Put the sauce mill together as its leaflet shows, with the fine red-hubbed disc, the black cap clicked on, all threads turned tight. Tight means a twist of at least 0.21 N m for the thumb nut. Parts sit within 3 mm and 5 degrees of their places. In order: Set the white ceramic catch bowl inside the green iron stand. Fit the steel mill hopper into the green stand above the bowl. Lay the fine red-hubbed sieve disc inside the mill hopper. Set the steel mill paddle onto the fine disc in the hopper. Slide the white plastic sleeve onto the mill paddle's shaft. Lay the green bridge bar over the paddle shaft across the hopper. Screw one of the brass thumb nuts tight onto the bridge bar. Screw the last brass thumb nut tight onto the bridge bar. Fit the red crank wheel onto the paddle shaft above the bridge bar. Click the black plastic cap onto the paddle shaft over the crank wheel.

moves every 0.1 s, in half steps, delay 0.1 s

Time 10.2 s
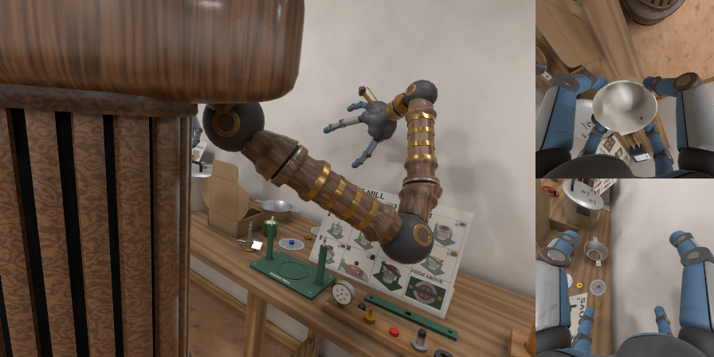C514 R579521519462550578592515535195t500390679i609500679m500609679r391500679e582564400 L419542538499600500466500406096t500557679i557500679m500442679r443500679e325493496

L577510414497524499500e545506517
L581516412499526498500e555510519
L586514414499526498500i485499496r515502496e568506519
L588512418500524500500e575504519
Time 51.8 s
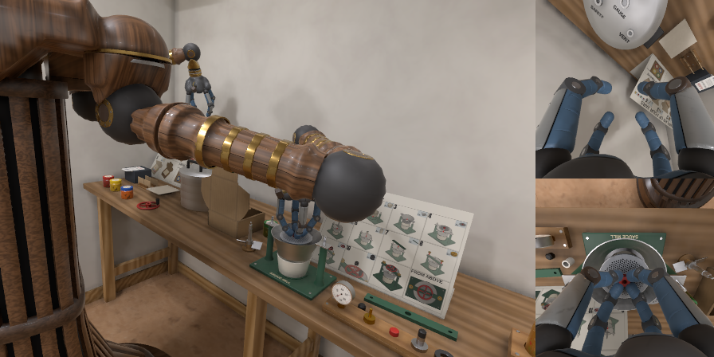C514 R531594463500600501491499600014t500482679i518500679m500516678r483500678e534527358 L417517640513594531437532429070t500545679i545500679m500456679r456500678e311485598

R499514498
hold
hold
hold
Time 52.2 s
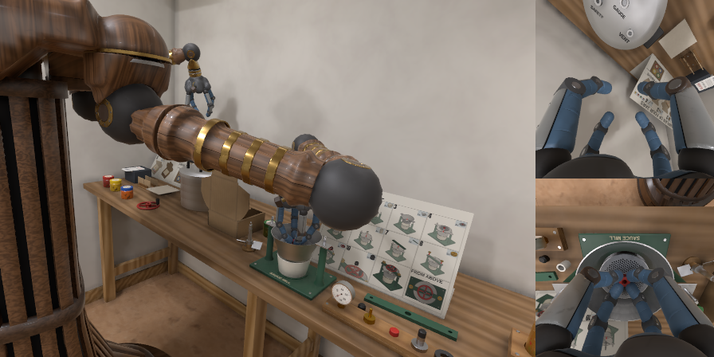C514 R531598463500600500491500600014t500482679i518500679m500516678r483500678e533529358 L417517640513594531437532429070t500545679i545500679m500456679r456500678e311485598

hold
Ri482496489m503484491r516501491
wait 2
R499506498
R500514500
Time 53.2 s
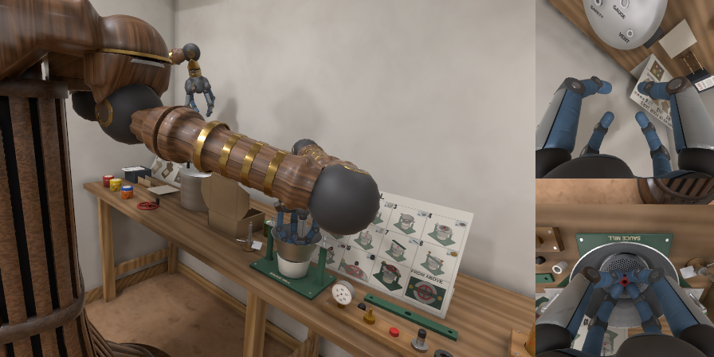C514 R531602463500600500491500600014t500482679i518500679m500516678r483500678e533532359 L417517640513594531437532429070t500545679i545500679m500456679r456500678e311485598

hold
hold
hold
R501502497t500506497i491498495m501492496r508500496
Rt500501500i499500500m500499500r501500500
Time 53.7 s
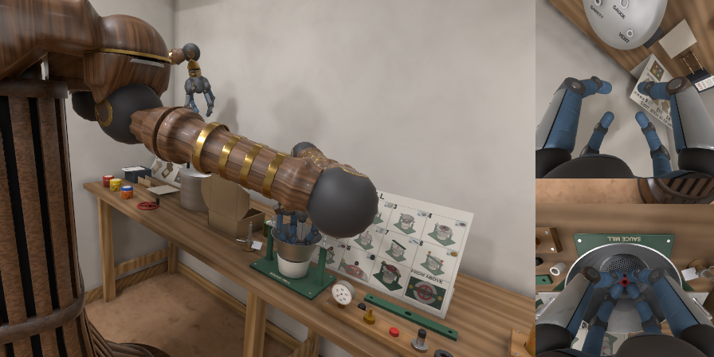C514 R531604463500600500491500600014t500482678i518500678m500516678r483500678e533533359 L417517640513594531437532429070t500545679i545500679m500456679r456500678e311485598

Rt500499500i501500500m500501500r499500500
Rt500498500i501500500m500501500r498500500
Rt500498499i502499499m500502499r498500499
Rt500497500i503499500m500503500r497500500
Rt500496500i504499500m501504500r497500500
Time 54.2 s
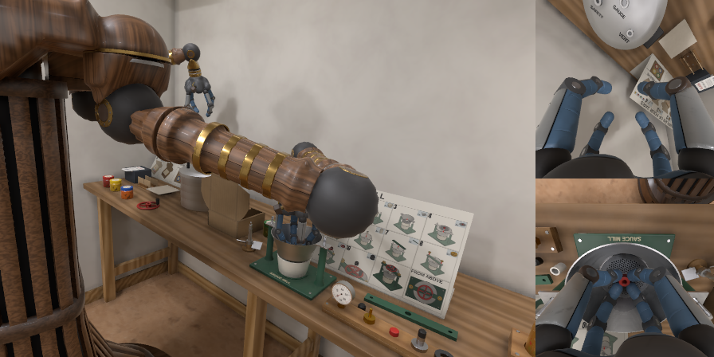C514 R531604463500600500491500600019t500480678i520500678m500519678r481500678e532533359 L417517640513594531437532429070t500545679i545500679m500456679r456500678e311485598

Rt500495500i504500500
Rt500496501i504500501m501503500
Rt500497501m500503500r498500500
Ri502500501
Rm499500500
Rm500499500
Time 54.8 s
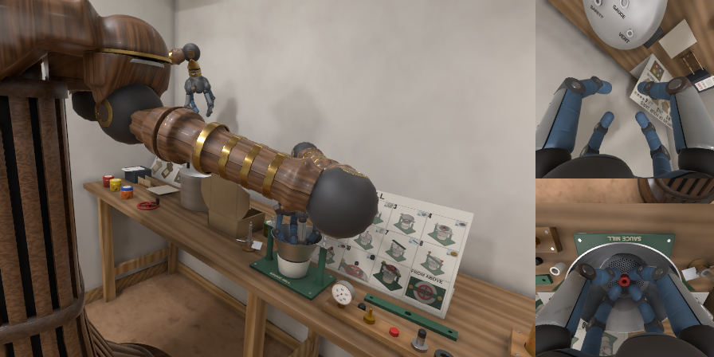C514 R531604463500600500491500600026t500477678i523500678m500522678r478500678e532533359 L417517640513594531437532429070t500545679i545500679m500456679r456500678e311485598

Rt500499501i500501500r501500500
Rt500502499i495500498m500496498r505500498
R498494496t500506498i491500496m500491496r510500496
R498482496m500492496r508500496
R499466498t500498501i505500502m500505502r494500502
R499454498t500495503r491500504e508470503
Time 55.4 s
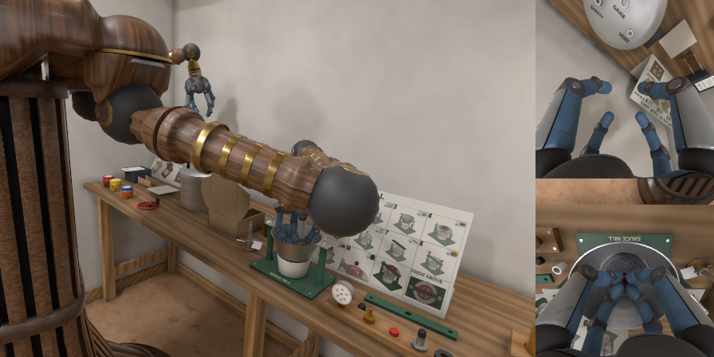C514 R531601463500600500491500600014t500482676i516500675m500515675r485500675e533532358 L417517640513594531437532429070t500545679i545500679m500456679r456500678e311485598

R497468499e507478506
R499488498t500498501r497500502
Ri501500501
Rt500499500m500501501r499500500
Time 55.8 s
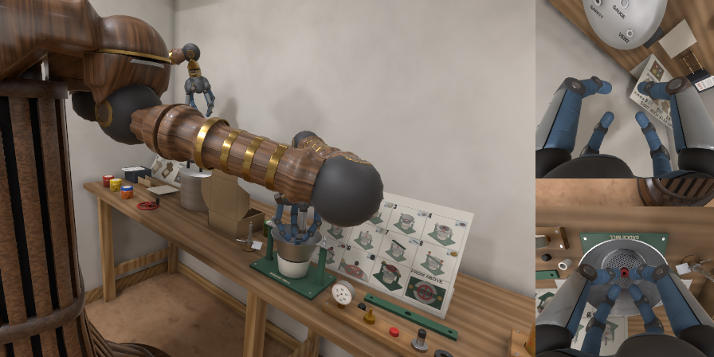C514 R531596463500600501491500600027t500476679i524500678m500524678r476500679e533528358 L417517640513594531437532429070t500545679i545500679m500456679r456500678e311485598

R499490498i501500500
R497478499
R497460499
R499444498
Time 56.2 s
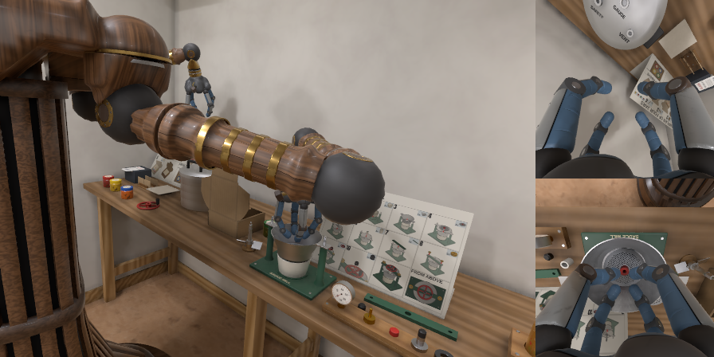C514 R531593463500600501491499600029t500476679i525500679m500525679r475500679e534527358 L417517640513594531437532429070t500545679i545500679m500456679r456500678e311485598

R496424502504508498500
R493408510508518494500e507454506
R488410521510522493500e510452513
R484424536511524495500
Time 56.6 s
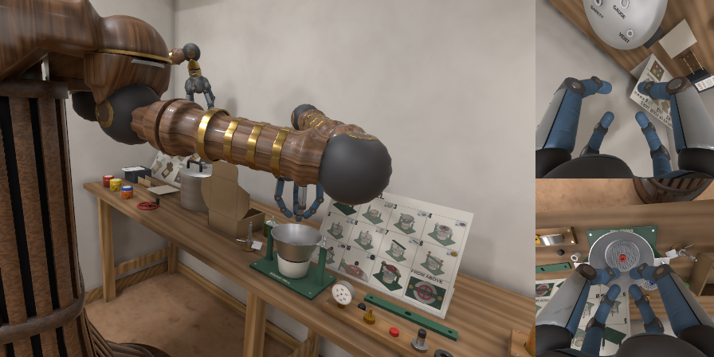C514 R530575465504600504499496600029t500476679i525500679m500525679r475500679e535519358 L417517640513594531437532429070t500545679i545500679m500456679r456500678e311485598

R478452554511526495500
R472482570513526494500
R461510577515526495500
R446530575515528495500e520522568
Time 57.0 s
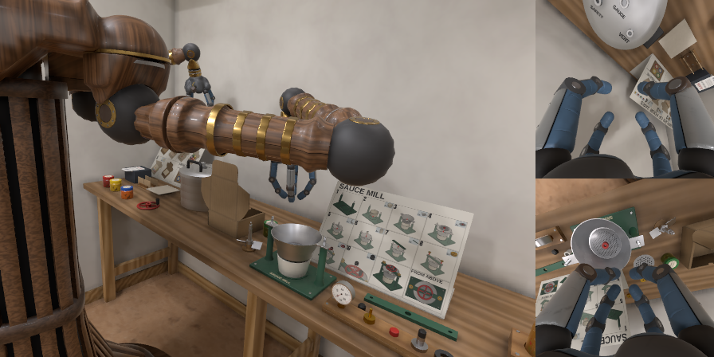C514 R525567479510599512519486597029t500476679i525500679m500525679r475500679e539514368 L417517640513594531437532429070t500545679i545500679m500456679r456500678e311485598

R426538556517530494500
R409538531520530495500
R399546511521530497500
R402554501521530497500
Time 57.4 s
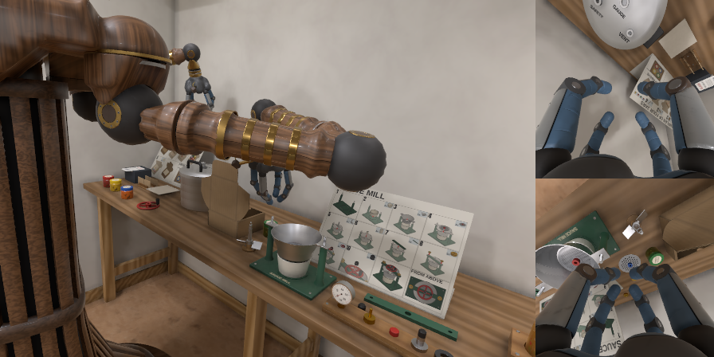C514 R508575490517596522540473588029t500476679i525500679m500525679r475500679e542520382 L417517640513594531437532429070t500545679i545500679m500456679r456500678e311485598

R424560502517524499500
R451564509512518501500e494558525
R478554510507510501500
R494536505
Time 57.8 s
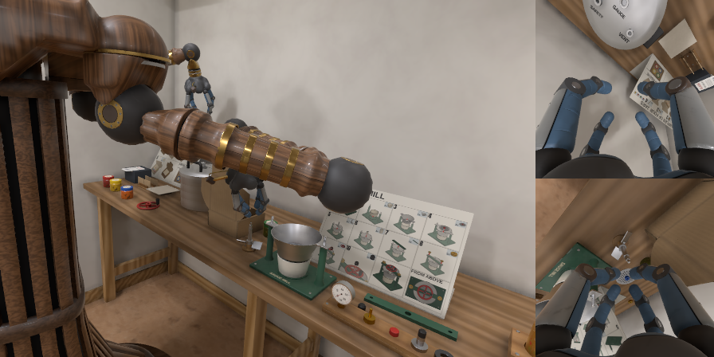C514 R494589492523593529553464576029t500476679i525500679m500525679r475500679e541534390 L417517640513594531437532429070t500545679i545500679m500456679r456500678e311485598

R500518500
R502506499
hold
hold
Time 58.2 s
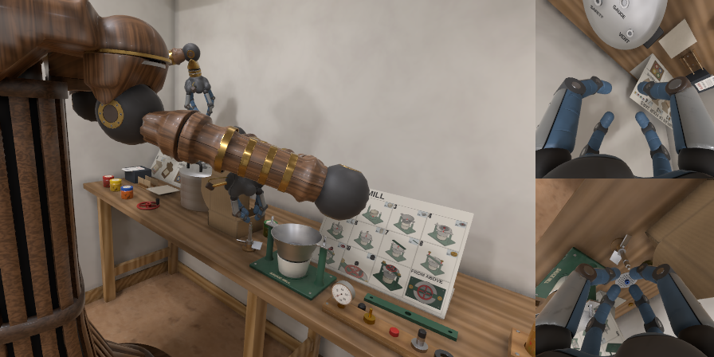C514 R494593493523593529553463576029t500476679i525500679m500525679r475500679e540538390 L417517640513594531437532429070t500545679i545500679m500456679r456500678e311485598

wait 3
R499504507
R498508519
R498514521500498500500
R497522517
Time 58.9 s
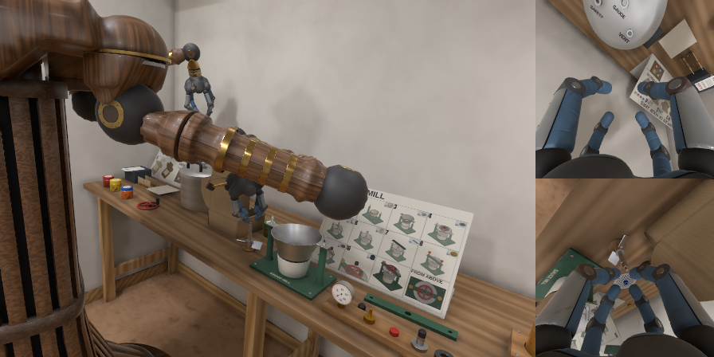C514 R494594496523593529554463576029t500476679i525500679m500525679r475500679e540538393 L417517640513594531437532429070t500545679i545500679m500456679r456500678e311485598

R500532509
R500540500e495516498
R498546496
R498546496
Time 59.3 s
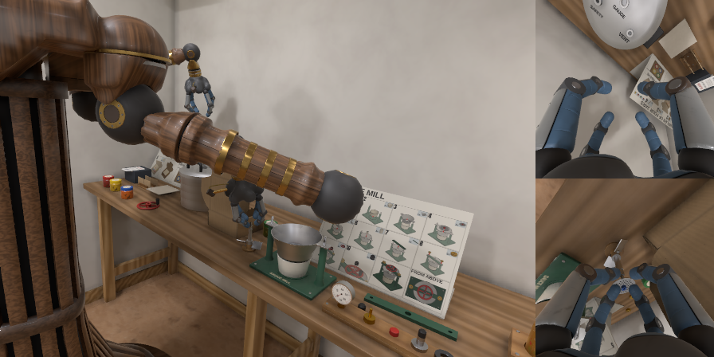C514 R494601498522593529553463577029t500476679i525500679m500525679r475500679e539542394 L417517640513594531437532429070t500545679i545500679m500456679r456500678e311485598

R501540497
R501532497
R499524498
R498516496
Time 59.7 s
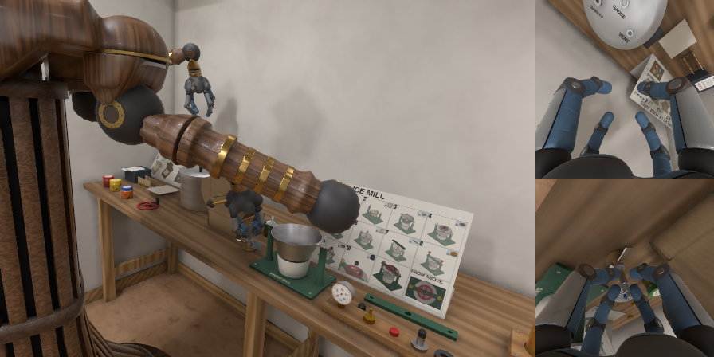C514 R494610498522593529553463577029t500476679i525500679m500525679r475500679e537547393 L417517640513594531437532429070t500545679i545500679m500456679r456500678e311485598

hold
hold
hold
Rt500506500i495500500m500494500r506500500
hold
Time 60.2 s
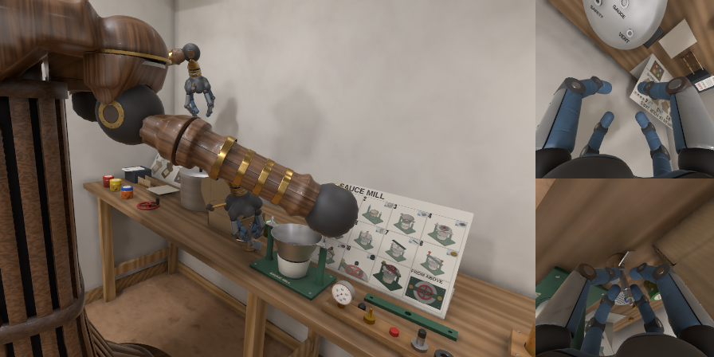C514 R494612498522593529553463577029t500476679i525500679m500524679r475500679e537548392 L417517640513594531437532429070t500545679i545500679m500456679r456500678e311485598

Rt500506500i495500500m500494500
Rt500506500i495500500m500494500r506500500
Rt500504500i495500500m500494500r506500500
Rt500500499i495500500m500494499r506500499
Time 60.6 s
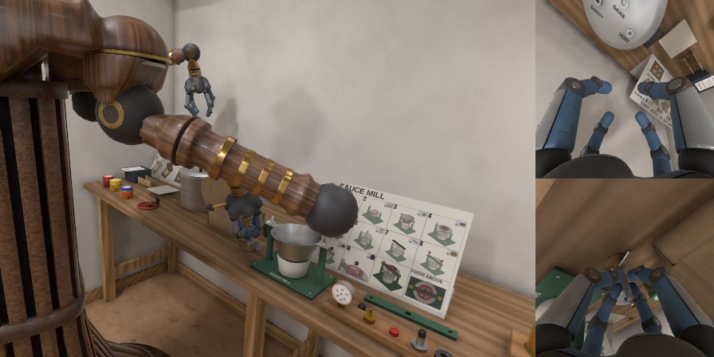C514 R494612498522593529553463577015t500483680i519500679m500518680r482500680e537548392 L417517640513594531437532429070t500545679i545500679m500456679r456500678e311485598

Ri494500500m500498499r507500499
Rt500499499i494500500r502500499
Rt500503499i497500498m500495498r503501498
R499500498t500507498i492500495m500489495r509501495
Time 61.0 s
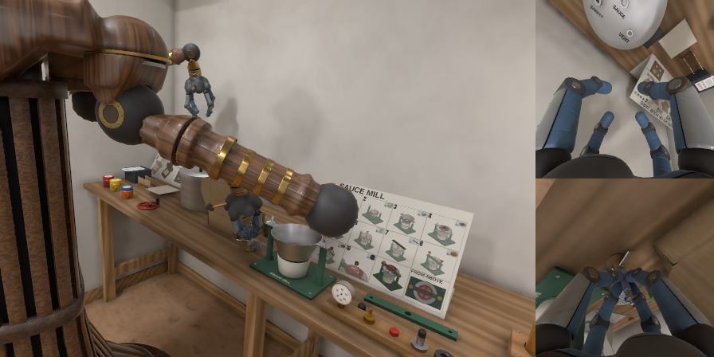C514 R494612498522593529553463577014t500482679i515500680m500516680r485499680e537548392 L417517640513594531437532429070t500545679i545500679m500456679r456500678e311485598

Rt500508496i490500493m500486493r513501493
Rm500488493
Ri490500494
hold
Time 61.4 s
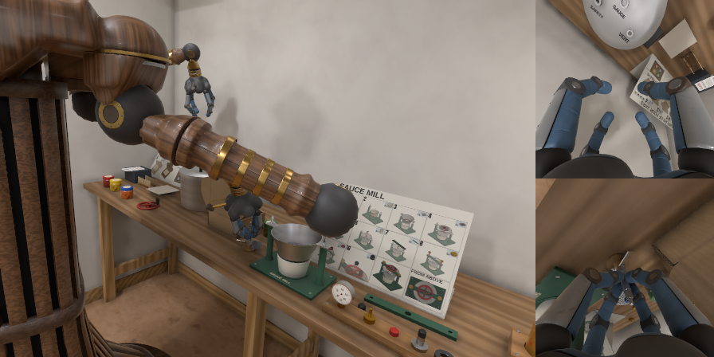C514 R494612498522593529553463577010t500484678i514500679m501514679r486499679e537548392 L417517640513594531437532429070t500545679i545500679m500456679r456500678e311485598

hold
R499492498
R499482498
R499472498e507482506
R501468497
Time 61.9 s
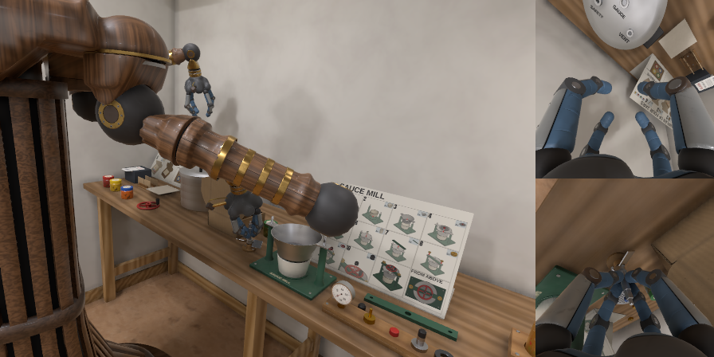C514 R493611498522593529553463577010t500484678i514500679m501514679r486499679e537548392 L417517640513594531437532429070t500545679i545500679m500456679r456500678e311485598

R498472496t500508496i489501494m499488494r513500493
R499480498t500509495i488501493m499487493r514500492
R499490498t500510495i486501492m499485492r516500491
hold
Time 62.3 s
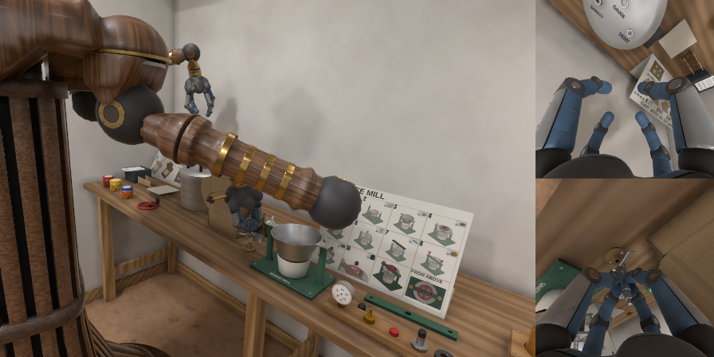C514 R493605498522593529553463577010t500484678i514500679m500513679r486499679e538544393 L417517640513594531437532429070t500545679i545500679m500456679r456500678e311485598

hold
hold
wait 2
R501486497
R500468496
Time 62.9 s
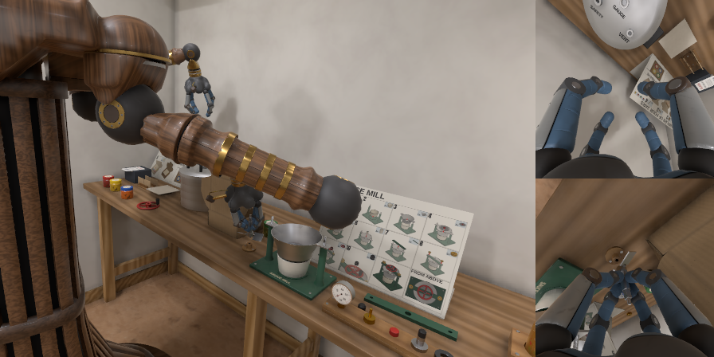C514 R493605498522593529553463577009t500484678i514500679m500513679r486499679e538544393 L417517640513594531437532429070t500545679i545500679m500456679r456500678e311485598

R502444495500502500500e509470511
R506422493498506501500e514458516
R511402486497512503500t500510494i487501493e514450511
R520392477497516503500e513444500
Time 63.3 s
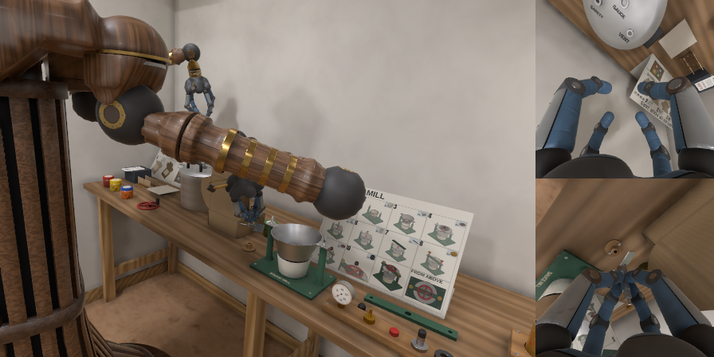C514 R494593498523593528554464576009t500484678i514500679m500513679r486499679e540538395 L417517640513594531437532429070t500545679i545500679m500456679r456500678e311485598

R533398465497516503500e509446481
R545412455497516503500e507440453
R559436442496516502500e503420420
R569460434496514502500e490436406
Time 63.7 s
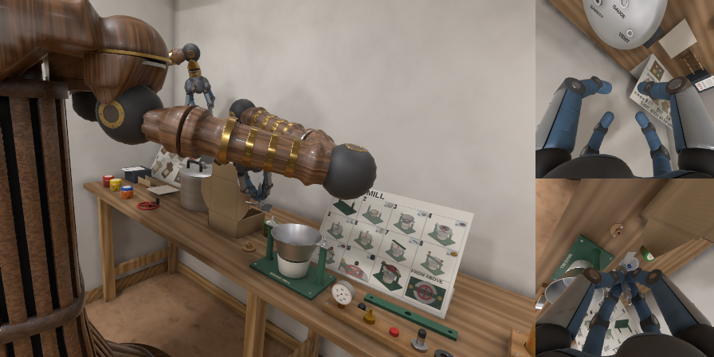C514 R501571491523594524564467569009t500484678i514500679m500513679r486499679e543526390 L417517640513594531437532429070t500545679i545500679m500456679r456500678e311485598

R578482425497516503500e476476394
R583500422497516503500e468504391
R581516423496516502500e464516402
R573532429496516502500e464522415
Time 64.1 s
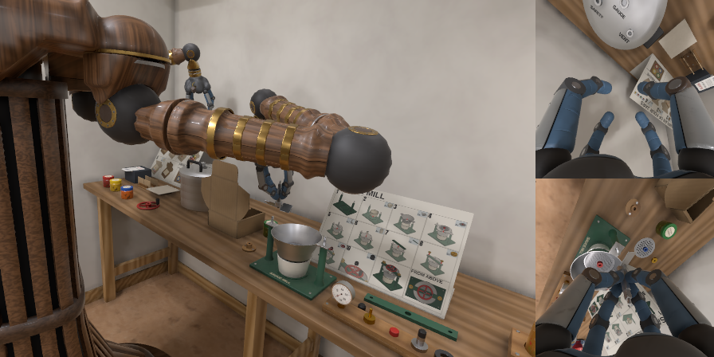C514 R518567475523595519572470562009t500484678i514500679m500513679r486499679e538518366 L417517640513594531437532429070t500545679i545500679m500456679r456500678e311485598

R555548446498512501500
R533560465t501511494i488500493m500485491
R514564483499502498500
R502560495
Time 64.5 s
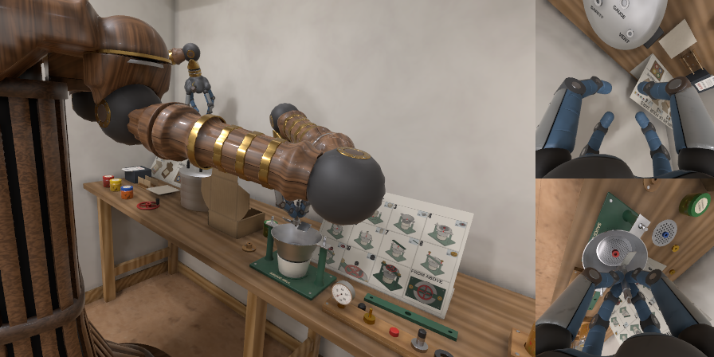C514 R531579463523596516578472556009t500484678i514500679m501513679r486499679e529528350 L417517640513594531437532429070t500545679i545500679m500456679r456500678e311485598

R497546499e495524504
R497530499e498512505
R497514499e500504504
R497504499500500500500
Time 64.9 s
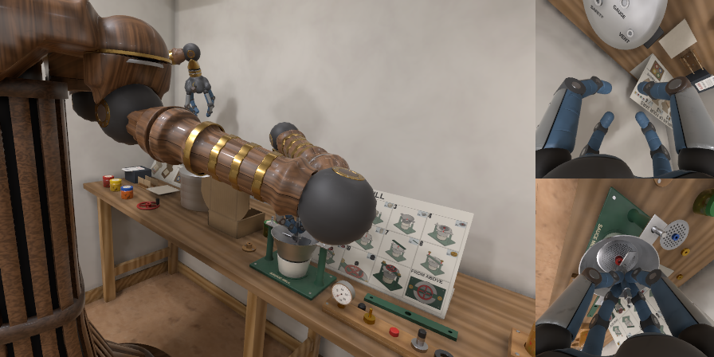C514 R531588463524596515578472556009t500484678i514500679m501513679r487499679e528532349 L417517640513594531437532429070t500545679i545500679m500456679r456500678e311485598

hold
hold
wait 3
R498498496500502500500
R498500496500504500500
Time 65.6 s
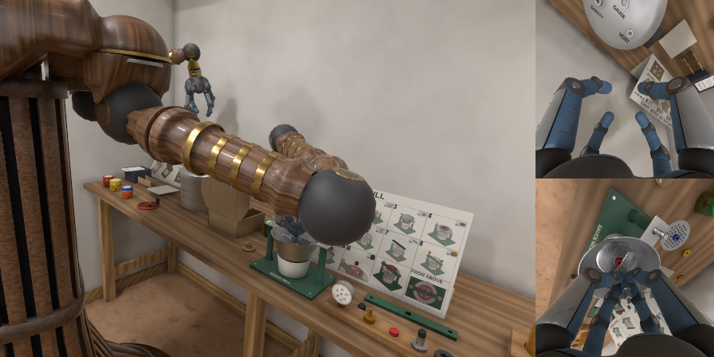C514 R531589463524596515578472556009t500484678i514500679m501513679r487499679e528532350 L417517640513594531437532429070t500545679i545500679m500456679r456500678e311485598

R498502496500504500500t501511494i489501494m500486492
R499506498
R499510498
R499510498
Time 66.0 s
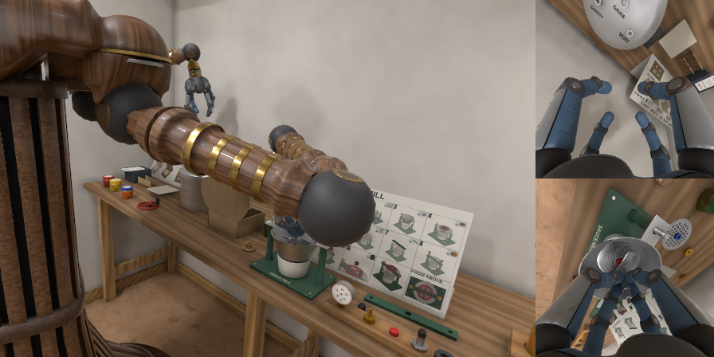C514 R531590462524596514579472554009t500484678i514500679m501513679r487499679e528532350 L417517640513594531437532429070t500545679i545500679m500456679r456500678e311485598

R498510496t501512493
R497510497
R497510499
R499508498
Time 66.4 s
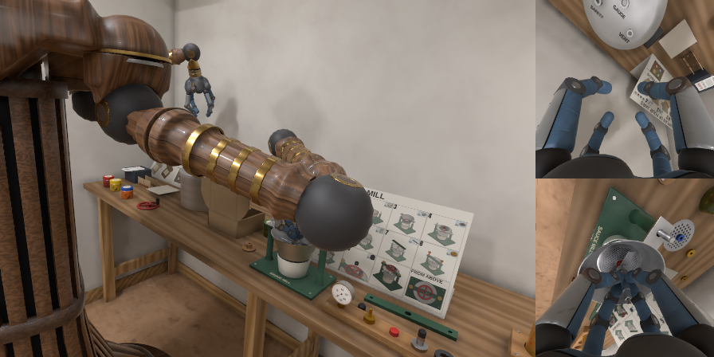C514 R531593462524596514579472554009t500484678i514500679m501513679r487499679e528534350 L417517640513594531437532429070t500545679i545500679m500456679r456500678e311485598

R499508498
hold
R499502498
R499498498
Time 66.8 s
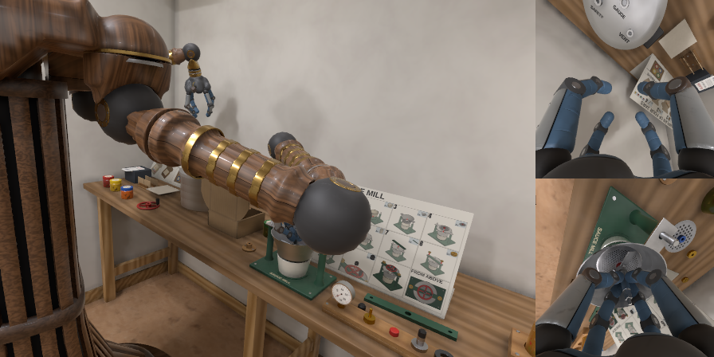C514 R531594463524596514579472554009t500485678i514500679m501513679r487499679e527535350 L417517640513594531437532429070t500545679i545500679m500456679r456500678e311485598

R499498498
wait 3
Rt501511493
Rt501506496i494500497m500492495r509500495
Rt500501500i499500500m500499500r501500500
Rt500499500i501500500m500501500r499500500
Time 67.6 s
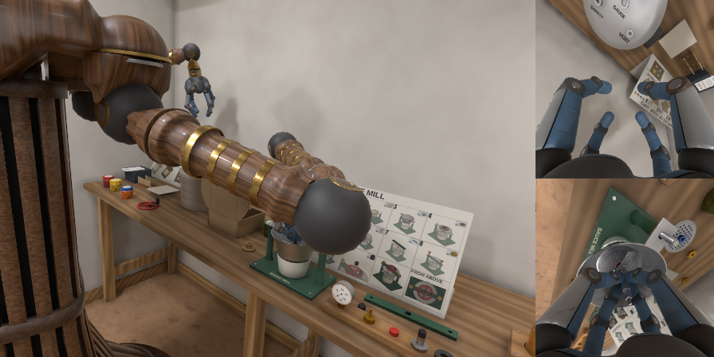C514 R531594463524596514579472554009t500485678i515500679m501513679r487499679e527535350 L417517640513594531437532429070t500545679i545500679m500456679r456500678e311485598

Rt500498500i501500500m500501500r498500500
Rt500498499i502500499m500502499r498500499
Rt500497499i503500499m500502499r498500499
Rt500492501i509500500m500510500r491500500
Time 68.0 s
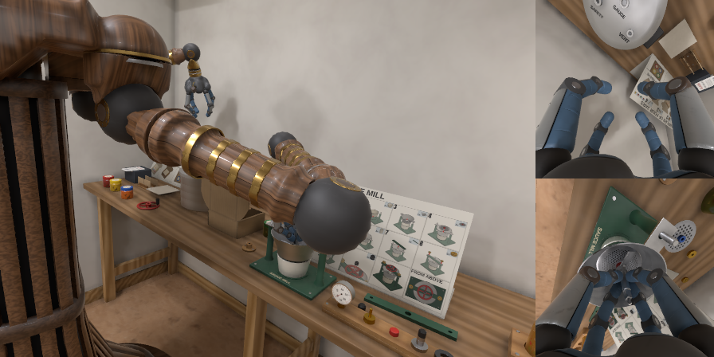C514 R531594463524596514579472554014t500482678i517500679m501516679r484499679e527535350 L417517640513594531437532429070t500545679i545500679m500456679r456500678e311485598

Rt500494501i508500500m499509500
hold
Rr497501500
hold
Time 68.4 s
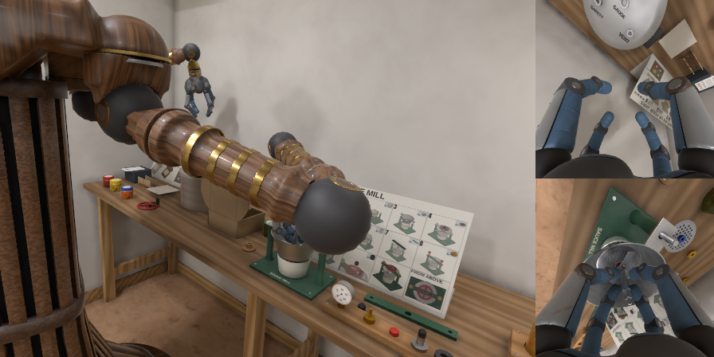C514 R531594463524596514579472554029t500476679i524500678m500524678r476499679e527535350 L417517640513594531437532429070t500545679i545500679m500456679r456500678e311485598

hold
R499492498
R498482496
R499468498
R499456498
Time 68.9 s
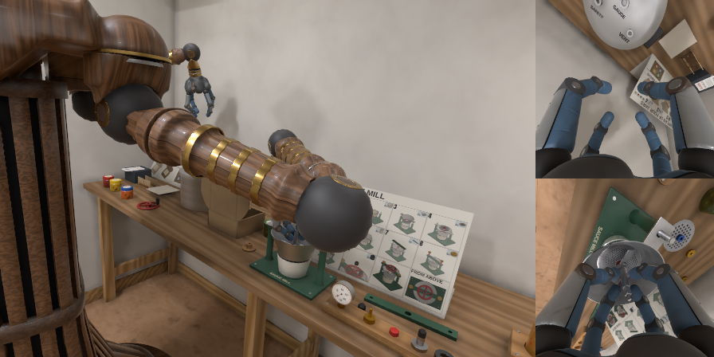C514 R531592462524596514579472554030t500476679i525500679m500525679r476500679e528534350 L417517640513594531437532429070t500545679i545500679m500456679r456500678e311485598

R499450498
R499452498
R499464498
R499478498e506482504
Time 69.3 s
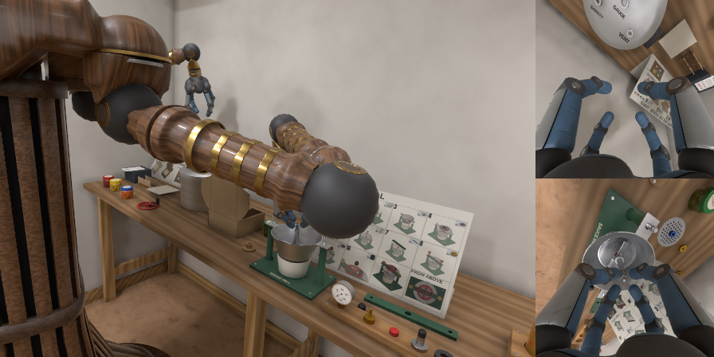C514 R531581463524596514579472554030t500476679i525500679m500525679r476500679e529529350 L417517640513594531437532429070t500545679i545500679m500456679r456500678e311485598

R501490497
R501496497
hold
hold
R500488496
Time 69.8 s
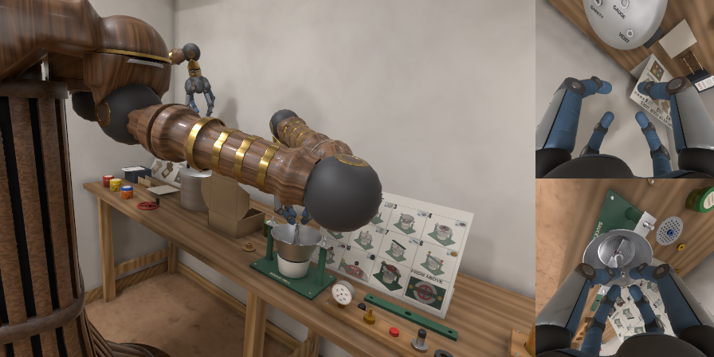C514 R531579462524596514579472554030t500476679i525500679m500525679r476500679e530527351 L417517640513594531437532429070t500545679i545500679m500456679r456500678e311485598

R505476491500498500500
R527466481496490502500
R552462474493480503500t500497500i503500500m500503500r497500500
R572464469487466506500
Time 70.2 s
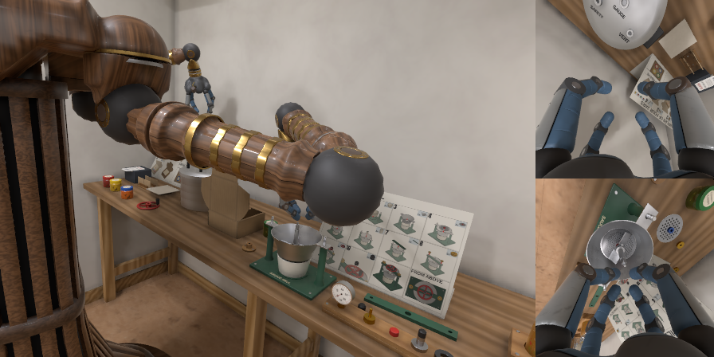C514 R537573459522597513575475561031t500475679i525500678m500525679r475500679e529522347 L417517640513594531437532429070t500545679i545500679m500456679r456500678e311485598

R584468466484456507500t500497500r497500500
R588474466482450508500e503456497
R586482467484450507500e506462508
R578496469486454508500
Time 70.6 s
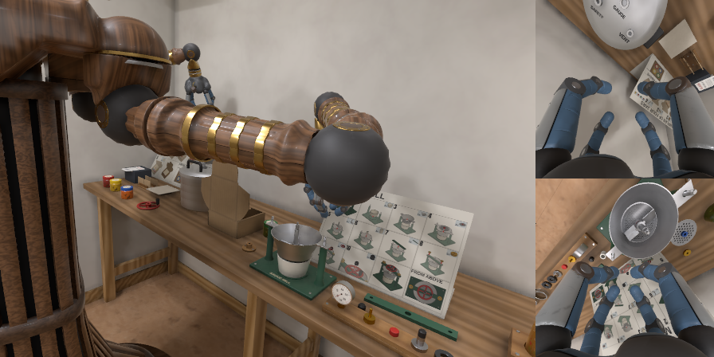C514 R553568453513599507553487584036t500472679i528500679m500528679r473500679e528515345 L417517640513594531437532429070t500545679i545500679m500456679r456500678e312485598

R567516469488456508500
R557546470488454508500
R548568471489452509500
R534586473491448513500e509530520
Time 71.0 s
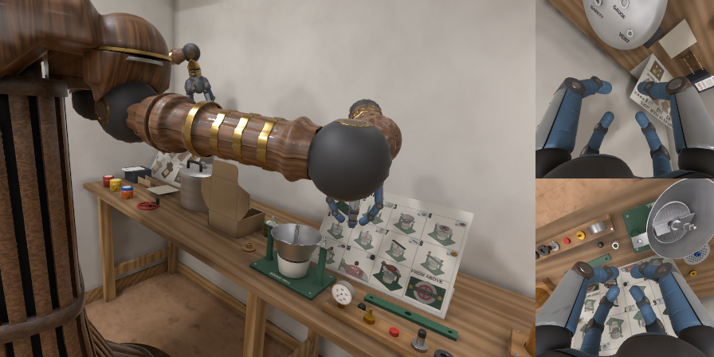C514 R568574446503600501520498598036t500472679i528500679m500528679r472500679e529514347 L417517640513594531437532429070t500545679i545500679m500456679r456500678e311485598

R519594478491446513500e510530522
R508596483493446514500e509538524
R500594485493450514500e507540525
R494588487496460511500e506536523
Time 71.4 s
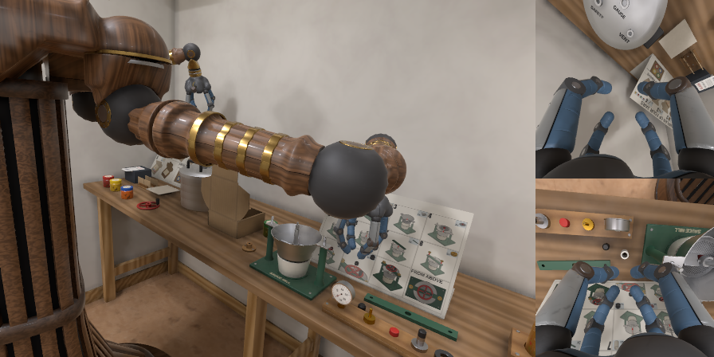C514 R572595441491599494480504598036t500472679i528500679m500528679r472500679e531522351 L417516640513594531437532429070t500545679i545500679m500456679r456500678e311485598

R491578491497472508500
R494552492499486503500
R496528495500496500500
R497512497
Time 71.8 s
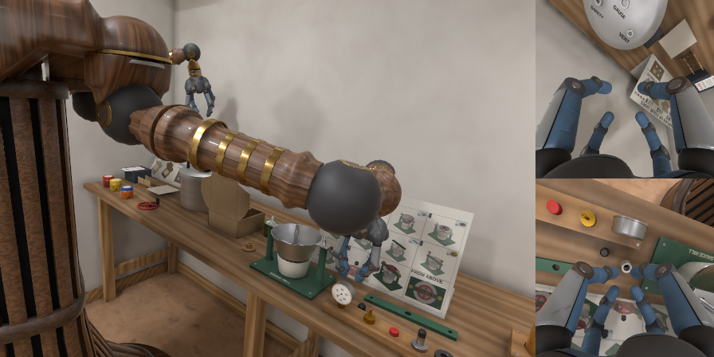C514 R570610439487599491462504592036t500472679i528500679m500528679r472500679e531529354 L417517640513594531437532429070t500545679i545500679m500456679r456500678e311485598

R497504499
hold
hold
hold
hold
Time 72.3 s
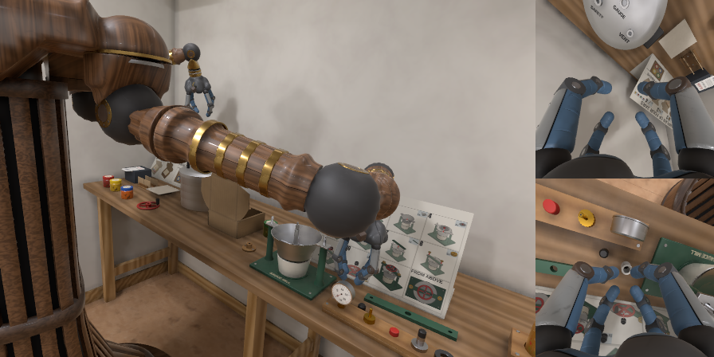C514 R570611439487599490462504592036t500472679i528500679m500528679r472500679e531530354 L417517640513594531437532429070t500545679i545500679m500456679r456500678e311485598

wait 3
R495506498
R491514495
R490524493
R492534493
R493534494
